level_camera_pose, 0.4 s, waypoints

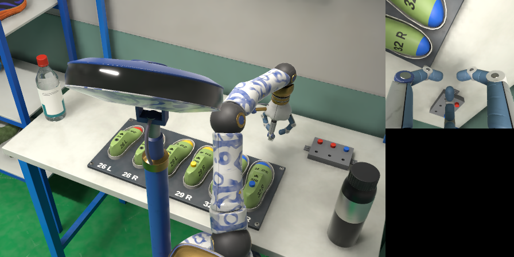R 295 1052 1196, -1 100 -1, 43 1 90, 30, tips 0 -23 132, 20 11 132, -20 11 133. Base. Camera 1156, 0 65 76, 100 -1 0
R574763549499600499543501590030t500500500i500500500m500500500 B500500500

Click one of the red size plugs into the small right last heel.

R613768559500600500543500590029
